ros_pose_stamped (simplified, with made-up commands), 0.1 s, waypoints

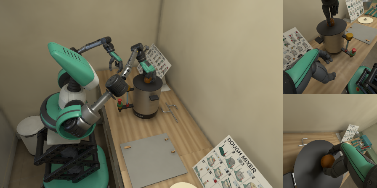R 572 59 298, -4 1 -100, 63 -78 -3, 42, tips 16 16 125, 23 73 126, 6 74 125, -10 43 56, -22 42 51. L 377 252 269, -30 -31 -90, -90 41 15, 37, tips 15 -20 124, 24 -73 125, 6 -73 125, -10 -40 66, -22 -39 60. Base. Camera 166 -917 1034, 27 72 -64, 95 -30 6
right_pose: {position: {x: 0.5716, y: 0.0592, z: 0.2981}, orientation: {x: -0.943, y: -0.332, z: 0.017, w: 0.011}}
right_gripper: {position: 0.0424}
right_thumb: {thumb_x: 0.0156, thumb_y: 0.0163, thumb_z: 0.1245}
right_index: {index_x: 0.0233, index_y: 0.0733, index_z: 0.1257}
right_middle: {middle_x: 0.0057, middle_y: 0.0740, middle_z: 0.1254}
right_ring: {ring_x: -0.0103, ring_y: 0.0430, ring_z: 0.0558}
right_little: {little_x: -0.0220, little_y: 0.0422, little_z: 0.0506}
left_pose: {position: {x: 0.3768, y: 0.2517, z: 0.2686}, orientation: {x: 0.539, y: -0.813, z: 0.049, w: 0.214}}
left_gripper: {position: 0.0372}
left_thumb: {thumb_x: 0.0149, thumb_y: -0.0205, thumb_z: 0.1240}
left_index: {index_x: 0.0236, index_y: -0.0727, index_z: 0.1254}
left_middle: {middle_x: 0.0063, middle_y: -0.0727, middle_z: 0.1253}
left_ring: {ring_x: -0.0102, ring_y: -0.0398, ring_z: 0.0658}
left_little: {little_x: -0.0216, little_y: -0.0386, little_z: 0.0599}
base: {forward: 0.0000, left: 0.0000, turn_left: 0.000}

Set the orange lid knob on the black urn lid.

right_pose: {position: {x: 0.5716, y: 0.0592, z: 0.2981}, orientation: {x: -0.934, y: -0.356, z: 0.018, w: 0.010}}
right_gripper: {position: 0.0288}
right_thumb: {thumb_x: 0.0147, thumb_y: 0.0163, thumb_z: 0.1245}
right_index: {index_x: 0.0233, index_y: 0.0723, index_z: 0.1257}
right_middle: {middle_x: 0.0057, middle_y: 0.0730, middle_z: 0.1254}
right_ring: {ring_x: -0.0104, ring_y: 0.0433, ring_z: 0.0558}
right_little: {little_x: -0.0215, little_y: 0.0418, little_z: 0.0510}
left_pose: {position: {x: 0.3768, y: 0.2517, z: 0.2689}, orientation: {x: 0.539, y: -0.813, z: 0.049, w: 0.214}}
left_gripper: {position: 0.0380}
left_thumb: {thumb_x: 0.0156, thumb_y: -0.0202, thumb_z: 0.1240}
left_middle: {middle_x: 0.0063, middle_y: -0.0728, middle_z: 0.1253}
left_ring: {ring_x: -0.0103, ring_y: -0.0405, ring_z: 0.0648}
left_little: {little_x: -0.0213, little_y: -0.0386, little_z: 0.0600}
base: {forward: -0.0002, left: 0.0000, turn_left: 0.001}
